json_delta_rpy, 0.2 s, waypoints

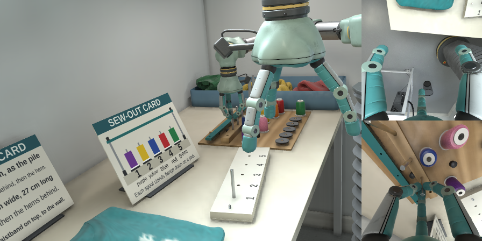R 441 -527 86, 0 0 -100, 4 100 0, 3, tips 0 -9 146, 10 6 146, -8 4 146. L 554 318 321, 0 0 -100, 0 -100 0, 142, tips 0 82 147, 71 -41 147, -71 -41 147. Camera 753 822 506, -9 -95 -29, -99 12 -11

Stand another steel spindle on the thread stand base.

{"right": {"position": {"x": 0.0, "y": 0.1, "z": 9.3}, "grip": 0.00, "thumb": {"thumb_x": 0.0, "thumb_y": 6.3, "thumb_z": -3.0}, "index": {"index_x": -8.9, "index_y": -5.1, "index_z": -4.9}, "middle": {"middle_x": 8.9, "middle_y": -4.2, "middle_z": -5.0}}, "left": {"position": {"x": -0.1, "y": 0.1, "z": 0.0}, "rotation": {"roll": 0.0, "pitch": 0.0, "yaw": 0.1}}}
